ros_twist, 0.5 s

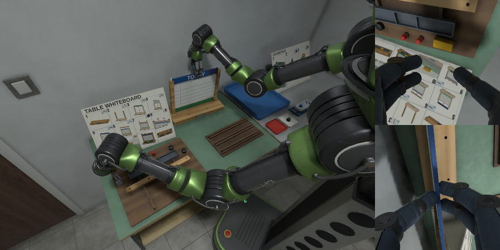R 715 -238 289, -9 2 -100, -88 46 9, 0, tips 0 -8 145, 12 8 147, -12 8 146. L 634 401 204, 26 -41 -87, 38 88 -29, 37, tips 0 28 145, 12 -27 146, -12 -27 146. Base. Camera 183 557 874, 40 -55 -73, -80 -60 1

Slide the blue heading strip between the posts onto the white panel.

right_twist: {linear: {x: -0.001, y: 0.000, z: -0.011}, angular: {x: 0.00, y: 0.00, z: 0.00}}
right_gripper: {position: 0.002}
right_thumb: {thumb_x: 0.000, thumb_y: -0.046, thumb_z: 0.022}
right_index: {index_x: 0.000, index_y: 0.041, index_z: 0.017}
right_middle: {middle_x: 0.000, middle_y: 0.040, middle_z: 0.020}
left_twist: {linear: {x: 0.000, y: 0.000, z: 0.000}, angular: {x: 0.00, y: 0.00, z: 0.00}}
left_gripper: {position: 0.038}
left_thumb: {thumb_x: 0.000, thumb_y: 0.000, thumb_z: 0.000}
left_index: {index_x: 0.000, index_y: 0.000, index_z: 0.000}
left_middle: {middle_x: 0.000, middle_y: 0.000, middle_z: 0.000}
cmd_vel: {linear: {x: 0.000, y: 0.000}, angular: {z: 0.000}}
